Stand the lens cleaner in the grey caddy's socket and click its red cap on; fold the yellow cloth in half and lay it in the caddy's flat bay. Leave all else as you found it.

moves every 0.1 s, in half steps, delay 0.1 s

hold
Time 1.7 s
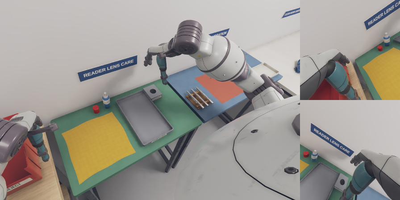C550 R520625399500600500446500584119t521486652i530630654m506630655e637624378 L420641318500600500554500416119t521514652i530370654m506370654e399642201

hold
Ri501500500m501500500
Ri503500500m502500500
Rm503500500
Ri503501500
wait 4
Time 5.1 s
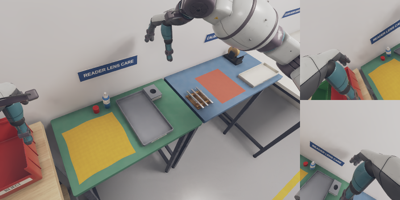C550 R520593399499600501446498584119t521486652i534630654m509630655e644578371 L420609318499600501554502416119t521514652i534370654m509370654e406612199

R501516502497500500500 L500514500499500498500
R498504501
hold
hold
B500499500
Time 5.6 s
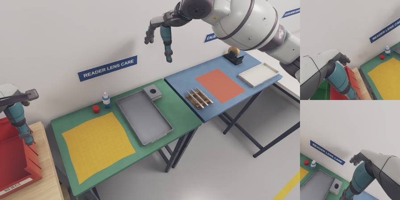C550 R520595400499600500446500584119t521486652i534630654m509630655e644577370 L420611318500600500554500416119t521514652i534370654m509370654e407611198

B500496500
B499491500
B499485500
B499479500
B499474500
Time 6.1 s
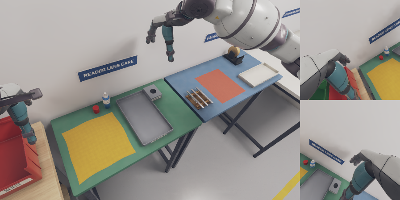C550 R522595400500600500446500584119t521486652i534630654m509630655e647577371 L422611319500600500554500416119t521514652i534370654m509370654e411611200

B499470500
B498468500
B498466500
B498464500
B498464500
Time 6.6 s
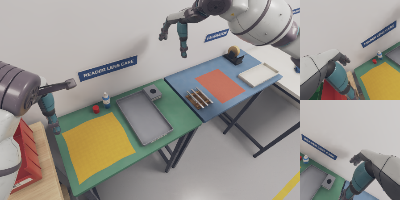C550 R537595409499600500446500584119t521486652i534630654m509630655e661577379 L437611328500600500554500416119t521514652i534370654m509370654e425611208

B498464500
B499466500
B499468500
B498471500
B498475500
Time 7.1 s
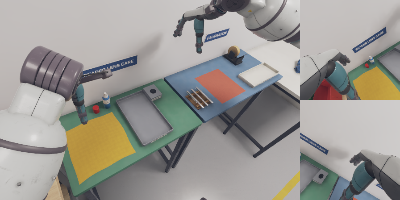C550 R554595419499600500446500584119t521486652i534630654m509630655e678577389 L454611338500600500554500416119t521514652i534370654m509370654e441611218

B499480500
B500485500
B500490500
hold
hold
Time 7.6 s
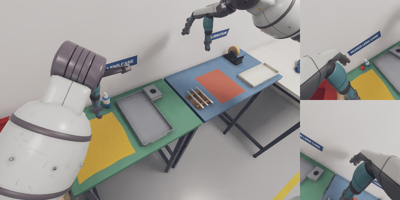C550 R563595424499600500446500584119t521486652i534630654m509630655e687577394 L463610343500600500554500416119t521514652i534370654m509370654e450611223

hold
hold
hold
hold
hold
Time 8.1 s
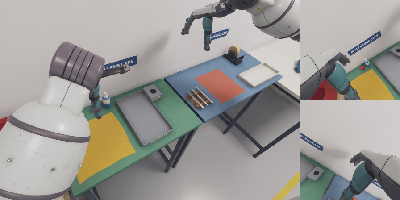C550 R562595423499600500446500584119t521486652i534630654m509630655e687577394 L462611342500600500554500416119t521514652i534370654m509370654e450611223

hold
hold
L499504506500506500500t500499500i500502500m500501500
L500512516500512500500t500496501i500505501m500505500
L500520528501522502500t500492501i500508501m500508500
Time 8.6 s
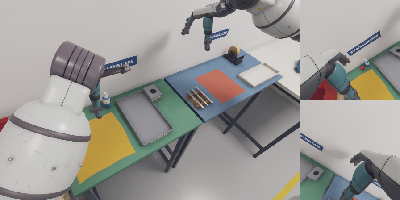C550 R562595424499600500446500584119t521486652i534630654m509630655e687577394 L462611343500600500553500415119t521513652i534370654m509370654e450611223

L501528540501530502500t500490501i500509501m500511500
L501536550501538502500t500489500i500510500m500511500
L501542556502544503500t500489500i500510500m500511500
L499544560502546503500t500489500i500511500m500511500
L500544561502546503500t500489500i500511500m500511500
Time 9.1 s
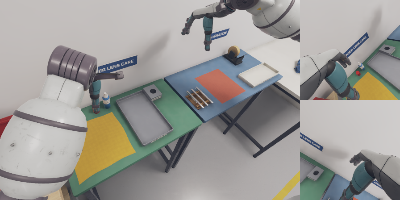C550 R563595424499600500446500584119t521486652i534630654m509630655e687577394 L462619354498600501525501403094t522499653i534385655m509385654e451613227

L500542561504546502500t500489500i500511500m500511500
L499544560503548500500t500489500i500511500m500511500
L499544560501548502500t500489500i500511500m500511500
L499544560502546503500t500499500i500501500m500501500
L500542561502546503500t500489499i499505499m500505499
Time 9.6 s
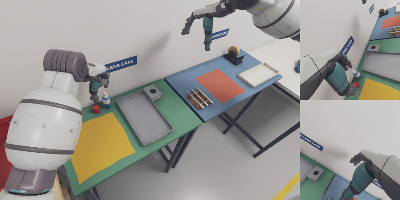C550 R562595424499600500446500584119t521486652i534630654m509630655e687577394 L462631370497600502481502402061t522483653i534402655m509402655e453616238

L501542558502544503500t500501500i500503500m500502500
L501538553502540503500t500497500m500505500
L499532544501534502500t500497500i500502500m500502500
L499522531501526502500t501483498i499507499m500507499
L501514520501516502500t500499500i500501500m501500500
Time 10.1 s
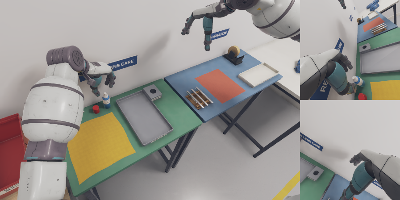C550 R562595424499600500446500584119t521486652i534630654m509630655e687577394 L462642385497600505445502416051t522478653i534407655m509406654e456616255

Li500499500m500499500
hold
L497498500500500500500
hold
hold
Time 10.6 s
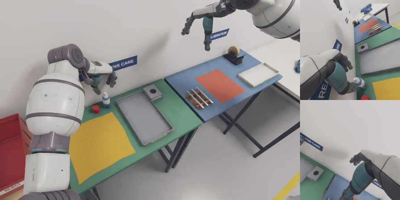C550 R563595424499600500446500584119t521486652i534630654m509630655e687577394 L462644388496600506439502421049t521477653i533407654m509407654e457616259

L502508499
L502516499
L502532499
L502544499
L500554497
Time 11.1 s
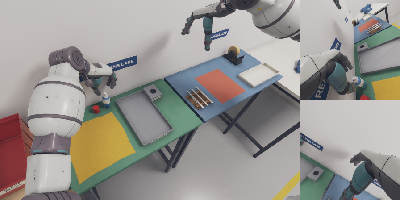C550 R563595424499600500446500584119t521486652i534630654m509630655e687577394 L462647388497600506439502421050t521477653i533407654m509407654e458617259

L499556498
L500552500
L502544499
L502526499
L502514499
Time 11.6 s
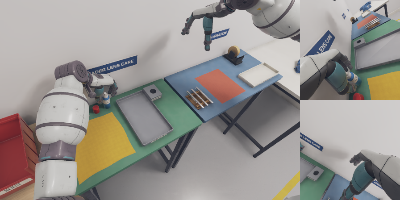C550 R562595424499600500446500584119t521486652i534630654m509630655e687577394 L462661388497600506439502421050t521477653i533407654m509407654e461622257

L500506500
hold
hold
Lt500498500i500501500m500501500
Lt500495500i500504500m500504500
hold
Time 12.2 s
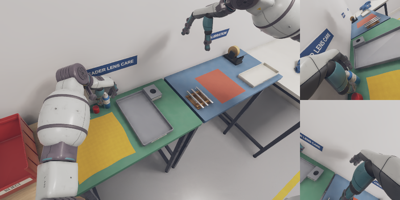C550 R562595424499600500446500584119t521486652i534630654m509630655e687577394 L462663387497600506439502421049t521476653i533407654m509407654e462623257

Lt500496500i500504500m500504500
Lt500497500i500504500m500504500
Lt500497500i500504500m500504500
Lt500497500i500504500m500504500
Lt500497500i500504500m500504500
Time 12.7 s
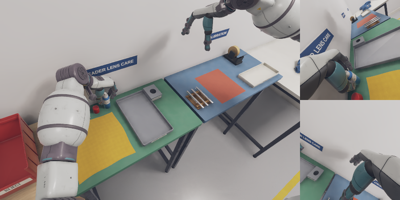C550 R562595424499600500446500584119t521486652i534630654m509630655e687577394 L462663387497600506439502421036t522471653i533414654m509414654e462623257

Lt500497500i500504500m500504500
Lt500496500i500504500m500504500
Li500504500m500504500
Lt499501500i500504500m500499500
Li500504500
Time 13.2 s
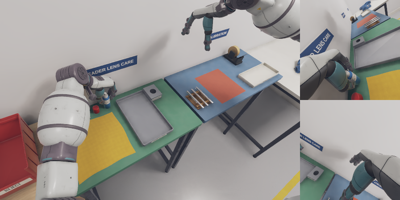C550 R562595424499600500446500584119t521486652i534630654m509630655e687577394 L462663387497600506439502421028t522467653i533420655m509418654e462623257

Lt500496499i500501499m500502499
Lt501488498i500502499m500505499
hold
Lt501491498
Lt501491498i499504499m500505498
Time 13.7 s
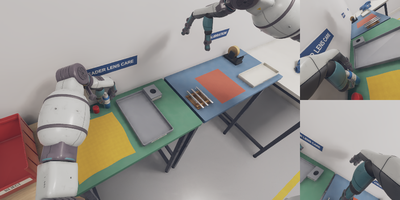C550 R562595424499600500446500584119t521486652i534630654m509630655e687577394 L462663387497600506439502421026t522465653i534420654m509418654e462623257

Lt501489498i499505499m500506498
hold
Li499506498m500507498
Lt501489497
L502492499
